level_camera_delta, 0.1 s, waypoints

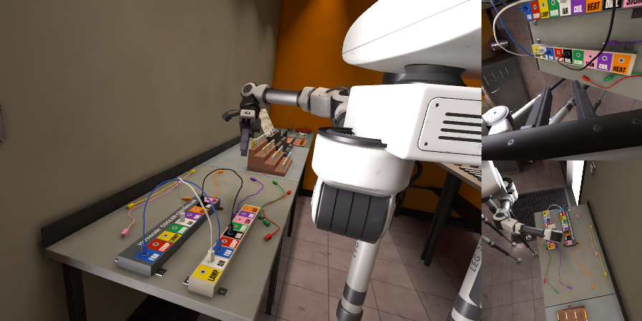R 26 193 813, -8 79 -61, 11 62 78, 32. Base. Camera 449, 2 27 96, 100 -8 0

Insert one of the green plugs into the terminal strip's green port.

R516516508497516488500 B500500500
